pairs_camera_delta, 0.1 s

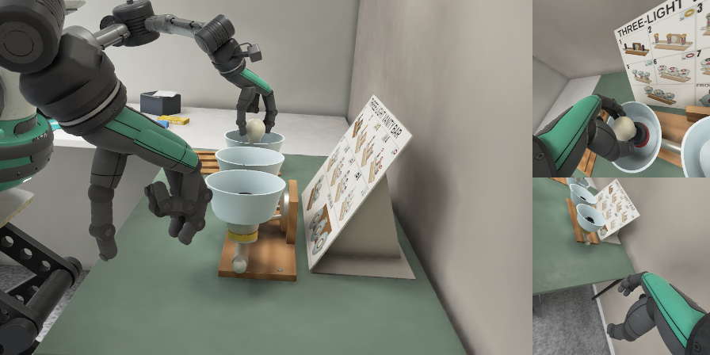R -114 55 548, -5 96 29, 75 -15 64, 62, tips 14 8 124, 23 85 125, 6 85 126, -10 40 66, -22 39 60. L -26 -108 1250, -6 96 29, -74 15 -66, 47, tips 15 -16 125, 24 -78 126, 6 -78 126, -10 -40 66, -21 -39 60. Base. Camera 457, 6 -95 -30

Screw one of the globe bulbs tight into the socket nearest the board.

R: position x=+0 y=+0 z=+0 rotation rx=+0.1 ry=+0.0 rz=+0.0 grip=+1 thumb thumb_x=+0 thumb_y=+0 thumb_z=+0 index index_x=+0 index_y=+0 index_z=+0 middle middle_x=+0 middle_y=+0 middle_z=+0 ring ring_x=+0 ring_y=+0 ring_z=-1 little little_x=+1 little_y=+0 little_z=+0 | L: position x=+0 y=+0 z=+0 rotation rx=+2.2 ry=-27.2 rz=-8.1 grip=+1 thumb thumb_x=+0 thumb_y=+1 thumb_z=+0 index index_x=+0 index_y=+0 index_z=+0 middle middle_x=+0 middle_y=+0 middle_z=+0 ring ring_x=+0 ring_y=-1 ring_z=+0 little little_x=+0 little_y=+0 little_z=+0 | base forward=+0 left=+0 turn_left=+0.0
